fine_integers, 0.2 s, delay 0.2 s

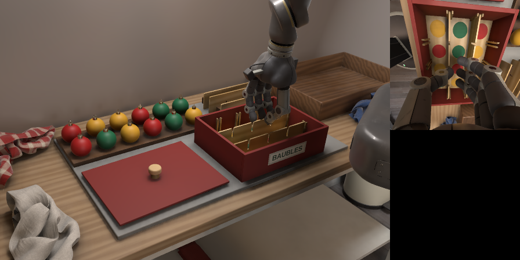R 422 -161 129, 9 -4 -100, 89 -45 10, 4, tips 0 -15 175, 30 13 178, 0 13 178, -30 13 177. Base. Camera 92 783 628, 44 -75 -49, -86 -52 3
42152,-16054,12938,26031,16071,830,446,0,-1490,17531,3034,1318,17803,0,1286,17768,-3034,1288,17748,0,0,0

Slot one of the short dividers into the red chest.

48263,-23092,14051,26053,15878,814,807,0,-1679,17530,3034,1409,17807,0,1425,17770,-3034,1427,17750,2,0,2
